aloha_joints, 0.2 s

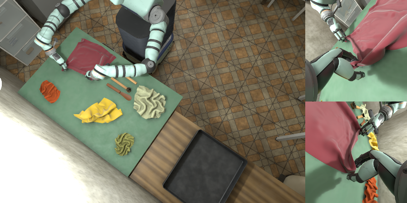R joints 96 47 -37 65 115 -91 -31, 744 -141 30, 28 -4 -96, 10 100 -1, 32, tips 13 17 105, 18 61 106, 4 62 105. L joints 98 48 -45 77 115 -90 -3, 692 84 28, 7 5 -100, -28 96 3, 32, tips 13 -20 105, 17 -64 105, 3 -64 105. Torso joints 39. Base. Camera 847 667 1245, -20 -15 -97, -57 82 -1
[1.705, 0.831, -0.779, 1.335, 2.007, -1.569, -0.056, 0.39, 0.013, -0.020, 0.105, 0.017, -0.064, 0.105, 0.003, -0.064, 0.105, 1.672, 0.823, -0.650, 1.129, 2.010, -1.588, -0.540, 0.39, 0.013, 0.017, 0.105, 0.018, 0.061, 0.106, 0.004, 0.062, 0.105, 0.039, 0.000, 0.000, 0.000]

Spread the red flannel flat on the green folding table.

[1.705, 0.831, -0.779, 1.335, 2.007, -1.569, -0.056, 0.52, 0.013, -0.013, 0.105, 0.017, -0.067, 0.105, 0.003, -0.066, 0.105, 1.671, 0.823, -0.650, 1.129, 2.011, -1.588, -0.540, 0.52, 0.013, 0.011, 0.104, 0.018, 0.067, 0.105, 0.003, 0.066, 0.105, 0.039, 0.000, 0.000, 0.000]
